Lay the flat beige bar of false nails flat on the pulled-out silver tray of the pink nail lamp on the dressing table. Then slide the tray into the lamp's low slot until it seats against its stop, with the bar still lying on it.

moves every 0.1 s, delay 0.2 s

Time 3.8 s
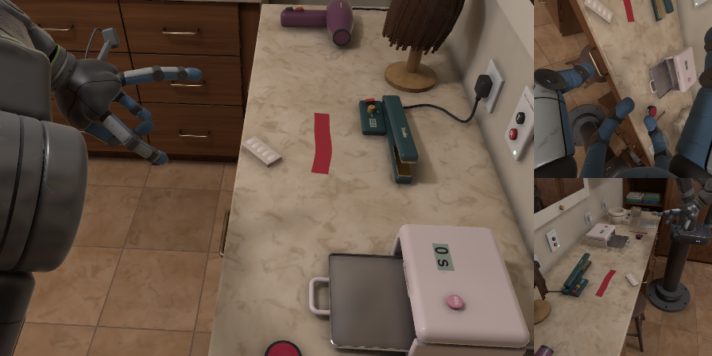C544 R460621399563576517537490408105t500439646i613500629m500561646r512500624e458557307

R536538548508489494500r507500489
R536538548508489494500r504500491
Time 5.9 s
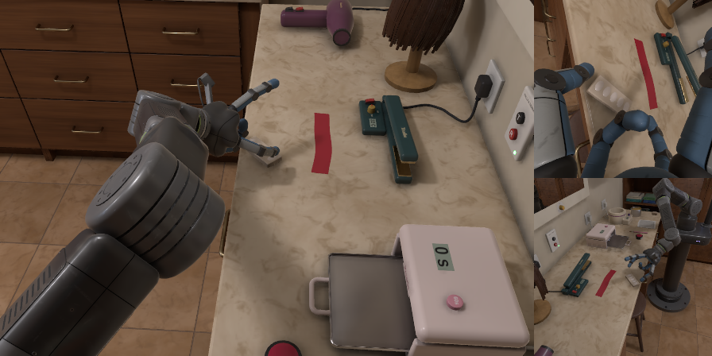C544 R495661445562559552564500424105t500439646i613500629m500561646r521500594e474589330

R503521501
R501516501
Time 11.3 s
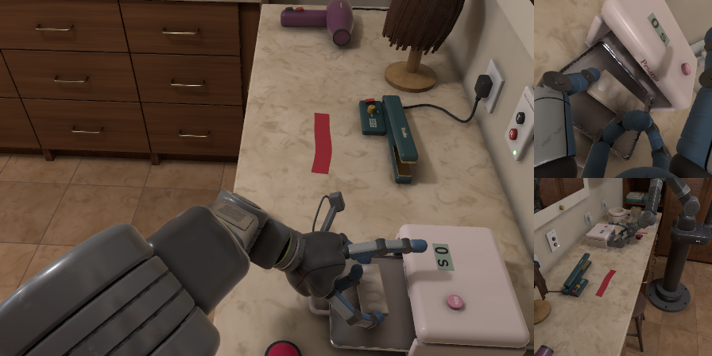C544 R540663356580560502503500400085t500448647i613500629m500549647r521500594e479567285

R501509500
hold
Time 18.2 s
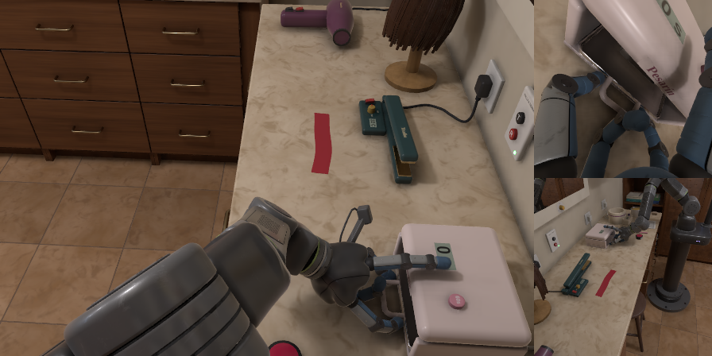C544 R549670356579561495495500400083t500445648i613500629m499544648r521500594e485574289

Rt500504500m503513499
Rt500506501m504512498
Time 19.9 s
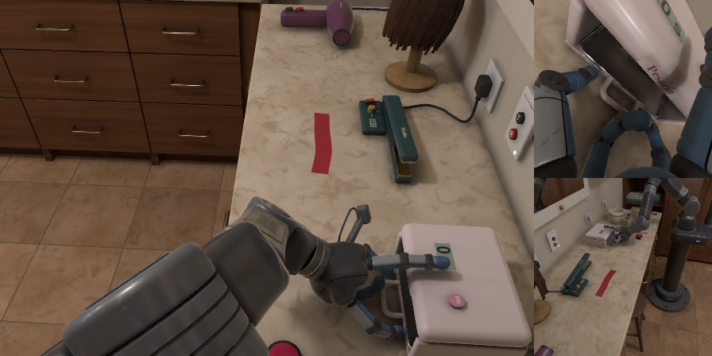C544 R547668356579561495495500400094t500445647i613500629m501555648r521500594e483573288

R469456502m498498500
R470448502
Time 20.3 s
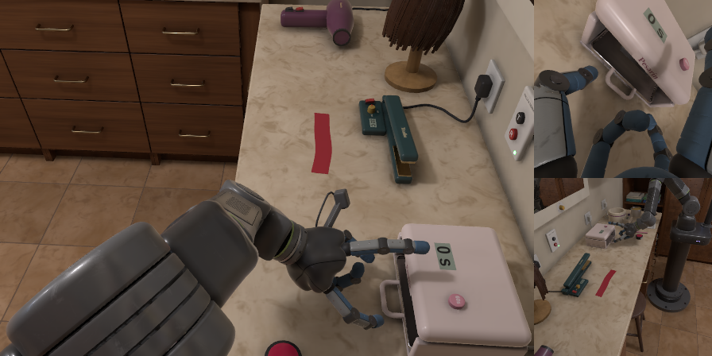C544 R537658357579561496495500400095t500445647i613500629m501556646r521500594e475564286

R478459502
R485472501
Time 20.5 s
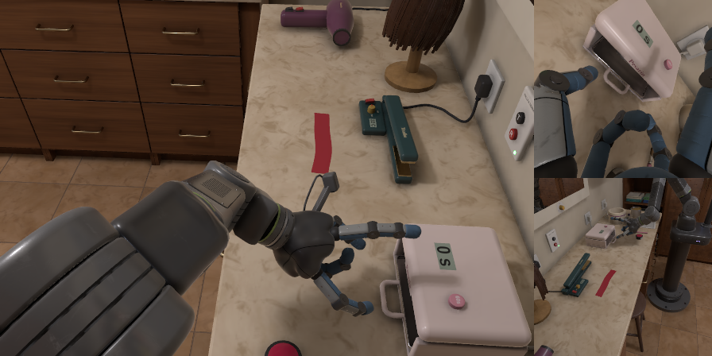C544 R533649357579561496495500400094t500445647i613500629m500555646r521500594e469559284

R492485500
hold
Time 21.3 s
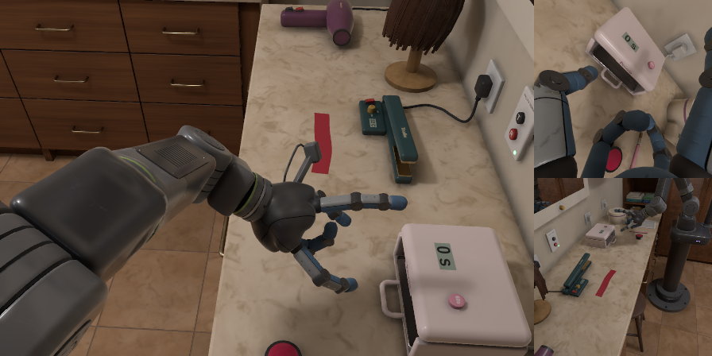C544 R528640357579561496495500400094t500445647i613500629m500555646r521500594e464555283

hold
hold
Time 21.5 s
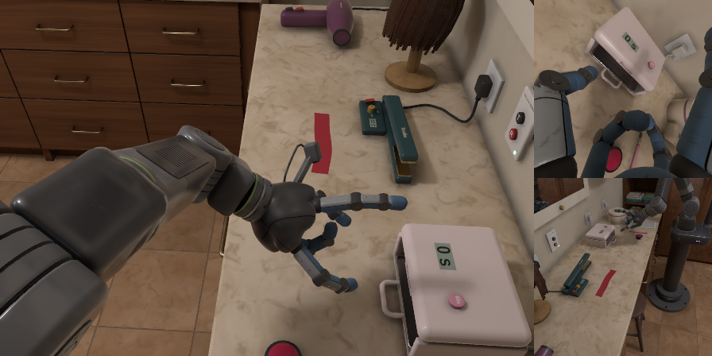C544 R528640357579561495495500400094t500445647i613500629m500555646r521500594e464555283

hold
hold
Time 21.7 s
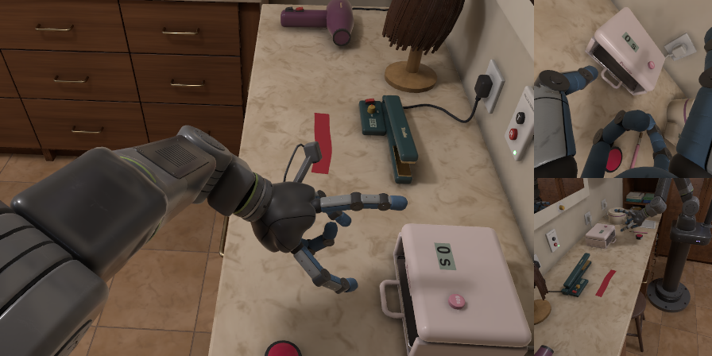C544 R528640357579561495495500400094t500445647i613500629m500555646r521500594e464555283

done
